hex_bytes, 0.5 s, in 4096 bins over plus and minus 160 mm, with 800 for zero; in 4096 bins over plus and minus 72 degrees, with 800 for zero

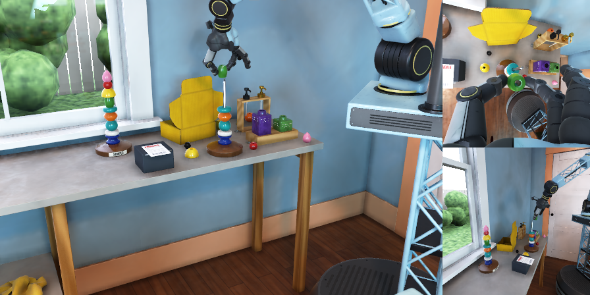R 1 313 1703, -2 87 48, 87 -22 44, 31, tips 0 -29 176, 30 95 176, 0 26 178, -30 95 176. Camera 666, 0 35 94, 100 1 0

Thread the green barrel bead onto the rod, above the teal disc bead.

8F98F08AD8247DE807E3E800800800800800800800800800800800800
